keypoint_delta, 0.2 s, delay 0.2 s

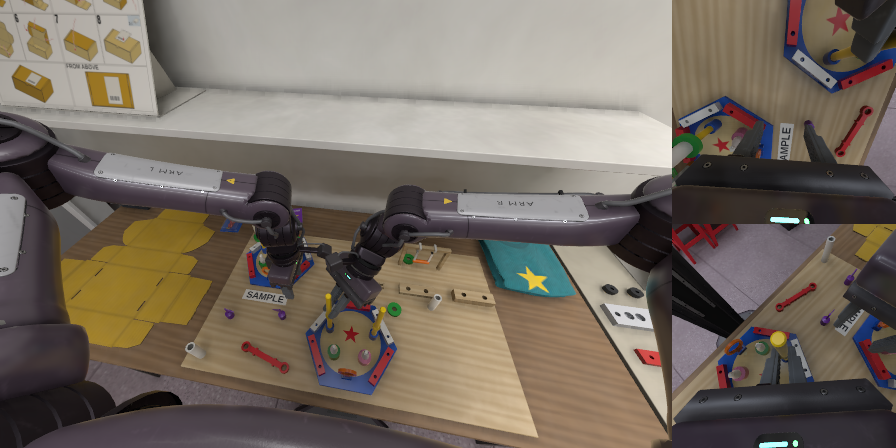R -10 492 204, -47 82 -34, -59 0 81, 10. L -109 522 285, 0 100 0, -16 0 -99, 58. Base. Camera 622, 0 73 69, 100 0 0

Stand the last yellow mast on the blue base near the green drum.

R500509500496501508507502492 L500500500 B500500500
